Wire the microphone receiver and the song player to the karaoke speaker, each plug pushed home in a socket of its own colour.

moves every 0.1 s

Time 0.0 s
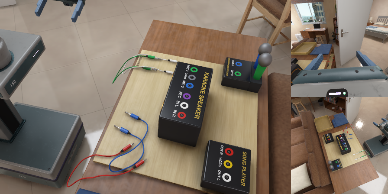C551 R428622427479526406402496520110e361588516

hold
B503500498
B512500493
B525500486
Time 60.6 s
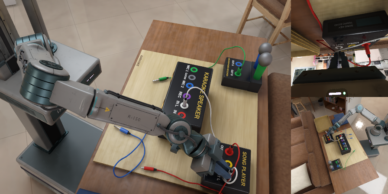C551 R562691328572564473535500594011e439620356

hold
hold
hold
R500507500
R500511500
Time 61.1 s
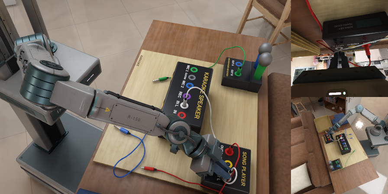C551 R562692328572563473535500594011e439620356

R501514500e502509497
R501514500
R501516500
R501515499
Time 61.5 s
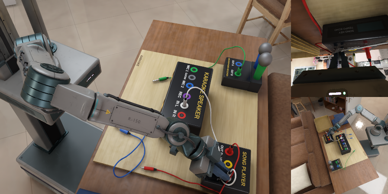C551 R562694328573563472535500594011e439622355

hold
hold
hold
R500508500
R500504500
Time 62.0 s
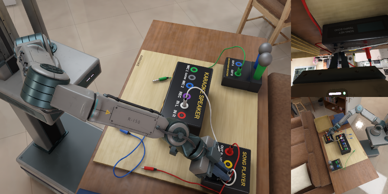C551 R562694328573562473535500594011e439622355

R500501500
R500499500
R500498500
hold
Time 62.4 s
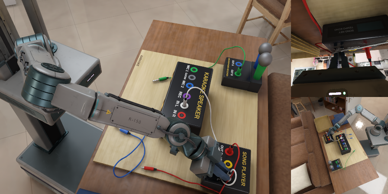C551 R562694328572564473535500594011e439622355

hold
R500499500500500500523
hold
hold
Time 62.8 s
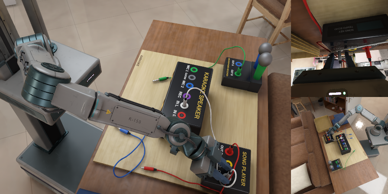C551 R562693328572564473535500594034e439622355

R500501500
hold
hold
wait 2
R493490503
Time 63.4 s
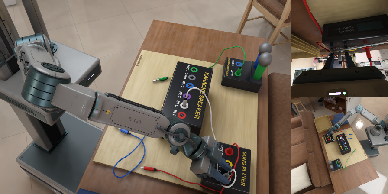C551 R562694328572564473535500594034e439622355

R483478506
R469467507501500503500e472469504
R458466506502500507500e463469503
R447472504504500513500e457475500
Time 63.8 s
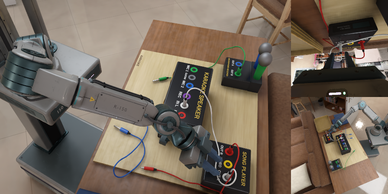C551 R550682330569567473535500594034e429610357

R438480505506499518500e455482498
R435488511507498521500e459485500
R435495520508498522500e466484504
R438501530508498522500e474483508
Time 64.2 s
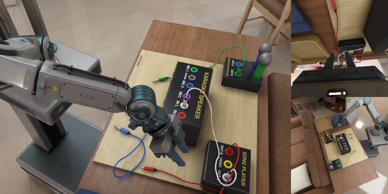C551 R524676335548585481534501594034e412603358

R441505537508499522500e481483511
R447510544508499522500e490484513
R453513550508499523500e499486512
R460516554507499523500e509490510
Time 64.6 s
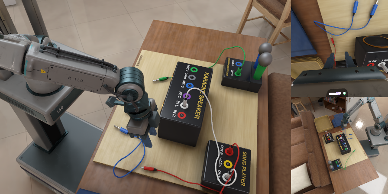C551 R502679353520598492532501595034e406595363

R466519557507499523500e518495508
R475522559508498522500e529502504
R482525559508499522500e538509501
R489529554507499520500e544516498
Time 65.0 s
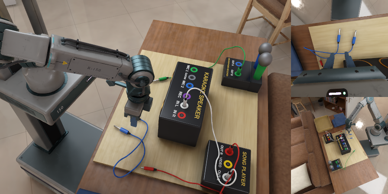C551 R491688377489599502530501595034e417595365

R494531546506499517500e543520497
R497530533504499511500e535520496
R499527520503500507500
R499522510
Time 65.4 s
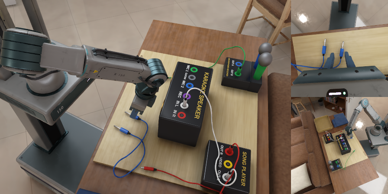C551 R489701392471595508529501596034e432603364

R500517505
R500510502
hold
hold
